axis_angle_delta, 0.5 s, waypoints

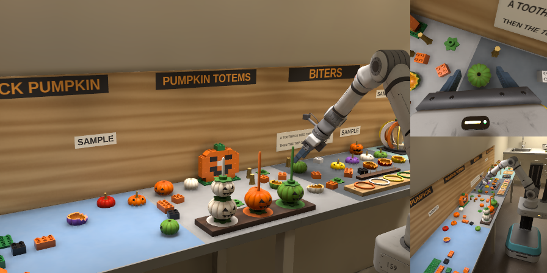R -89 -657 865, 25 -54 -81, -91 -42 0, 83. Base. Camera 1152 578 1334, -52 -82 -22, -84 54 1

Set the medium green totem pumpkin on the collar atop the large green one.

position: 0.1 0.0 -4.0; rotation: 0.14 0.84 0.53 0.1
